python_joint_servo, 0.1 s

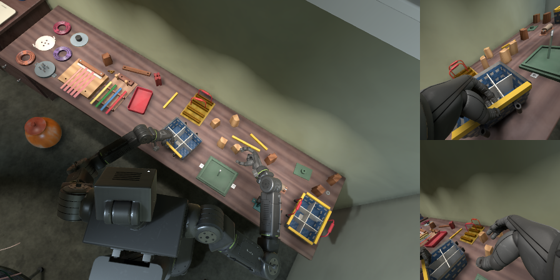R joints -36 48 33 121 93 -44 24, 401 -331 263, 21 79 -57, 97 -26 0, 46, tips 13 10 105, 20 69 105, 5 68 105, -8 34 55, -17 33 50. L joints 25 26 -48 99 46 -59 11, 453 10 101, -20 -22 -96, -77 64 1, 7, tips 14 -26 105, 20 -46 105, 5 -45 105, -9 -36 47, -18 -35 42. Torso joints 845. Base. Camera 15 -140 1370, 37 -4 -93, 15 -98 10
right.servo_j([-0.637, 0.836, 0.569, 2.114, 1.629, -0.765, 0.425])
right.gripper.move(0.046)
right.move_thumb(0.013, 0.010, 0.105)
right.move_index(0.020, 0.069, 0.105)
right.move_middle(0.005, 0.068, 0.105)
right.move_ring(-0.008, 0.034, 0.055)
right.move_little(-0.017, 0.033, 0.050)
left.servo_j([0.444, 0.450, -0.841, 1.731, 0.810, -1.026, 0.193])
left.gripper.move(0.007)
left.move_thumb(0.014, -0.026, 0.105)
left.move_index(0.020, -0.046, 0.105)
left.move_middle(0.005, -0.045, 0.105)
left.move_ring(-0.009, -0.036, 0.047)
left.move_little(-0.018, -0.035, 0.042)
torso.move(0.845)
base.move(0.000, 0.000, 0.000)

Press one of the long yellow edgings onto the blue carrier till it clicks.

right.move_thumb(0.012, 0.010, 0.105)
right.move_middle(0.005, 0.069, 0.105)
right.move_ring(-0.008, 0.034, 0.056)
right.move_little(-0.018, 0.033, 0.050)
left.servo_j([0.430, 0.443, -0.848, 1.695, 0.806, -0.991, 0.169])
left.gripper.move(0.000)
left.move_thumb(0.015, -0.038, 0.101)
left.move_index(0.019, -0.040, 0.103)
left.move_middle(0.005, -0.038, 0.101)
left.move_ring(-0.009, -0.036, 0.046)
